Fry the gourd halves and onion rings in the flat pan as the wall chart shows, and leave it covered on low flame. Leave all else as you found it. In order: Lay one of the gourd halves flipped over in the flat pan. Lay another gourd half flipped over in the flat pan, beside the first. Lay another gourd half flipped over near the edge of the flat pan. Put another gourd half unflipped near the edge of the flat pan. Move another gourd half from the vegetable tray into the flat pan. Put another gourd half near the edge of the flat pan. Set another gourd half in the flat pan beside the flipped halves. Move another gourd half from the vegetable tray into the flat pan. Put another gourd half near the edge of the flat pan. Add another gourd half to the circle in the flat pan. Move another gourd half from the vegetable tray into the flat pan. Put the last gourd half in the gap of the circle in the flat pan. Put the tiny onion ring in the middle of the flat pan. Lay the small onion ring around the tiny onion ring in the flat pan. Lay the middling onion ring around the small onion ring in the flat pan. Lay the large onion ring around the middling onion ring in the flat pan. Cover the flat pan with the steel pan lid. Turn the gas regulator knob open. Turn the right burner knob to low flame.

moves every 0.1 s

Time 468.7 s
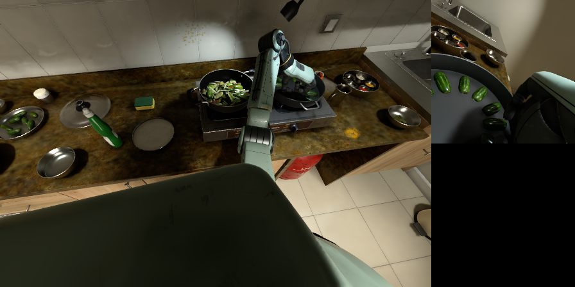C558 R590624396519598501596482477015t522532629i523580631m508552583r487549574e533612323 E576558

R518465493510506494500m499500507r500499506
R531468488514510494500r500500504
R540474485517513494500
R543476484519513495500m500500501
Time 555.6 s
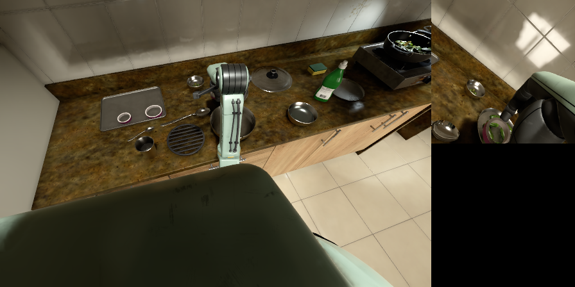C558 R505613384503596528481473594024t520526648i520586650m508553580r487550572e514641300 E576558

R549484491504509499500
R549483491503509499500
R549482491503508499500
R548482490503508499500
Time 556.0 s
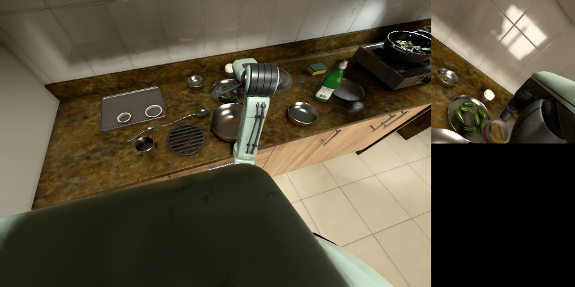C558 R527605381507594533493467594024t520526648i520586650m508553580r487550572e524640301 E576558

R548482490504509499500
R547482490503509498500
R544483489503508498500
R539485490502507499500
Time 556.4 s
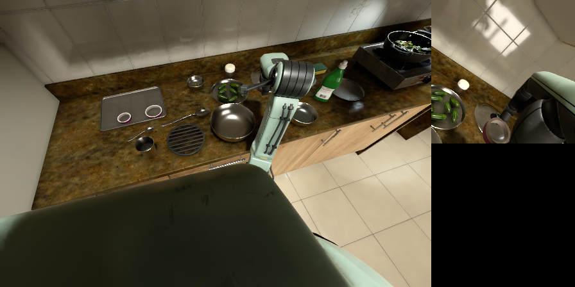C558 R548597376513592537505462593024t520526648i520586650m508553580r487550572e535637302 E576558

R529488493501506499500
R514494497501503499500
hold
hold
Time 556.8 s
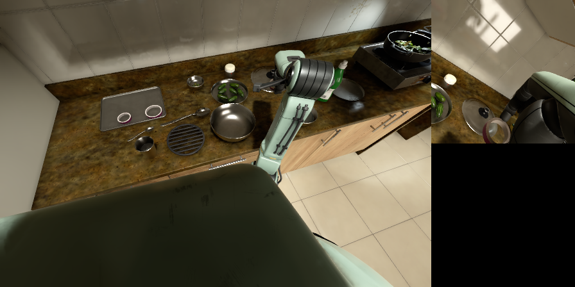C558 R555594374515591537509461592024t520526648i520586650m508553580r487550572e540635302 E576558

hold
hold
B502500500
B506500500
